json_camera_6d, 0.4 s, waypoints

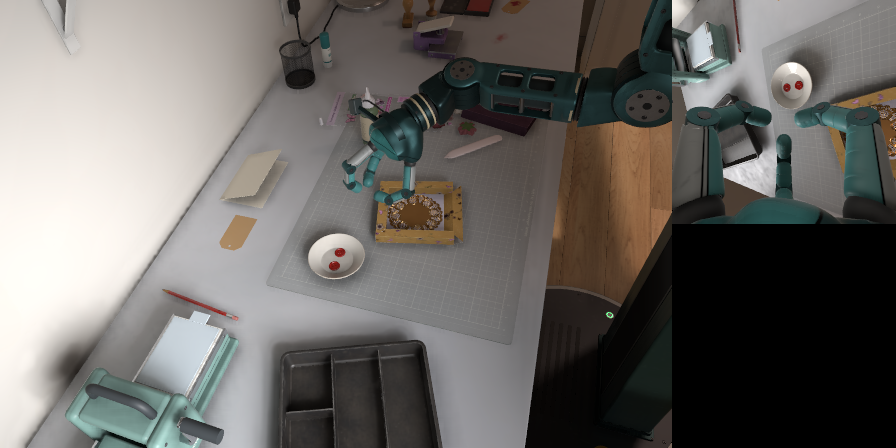R 52 -55 951, -42 76 49, 79 4 61, 29, tips 0 -25 137, 19 11 136, -19 11 136. Camera 1596, -11 -65 -75
{"arm": {"position": [0.052, -0.055, 0.951], "rotation": [-0.440, -0.649, 0.621, 0.793, 0.044, 0.608], "gripper": 0.029, "thumb": [0.000, -0.025, 0.137], "index": [0.019, 0.011, 0.136], "middle": [-0.019, 0.011, 0.136]}}

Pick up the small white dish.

{"arm": {"position": [0.062, 0.008, 1.024], "rotation": [-0.440, -0.649, 0.621, 0.793, 0.045, 0.608], "gripper": 0.030, "thumb": [0.000, -0.024, 0.136], "index": [0.020, 0.012, 0.137], "middle": [-0.020, 0.012, 0.136]}}
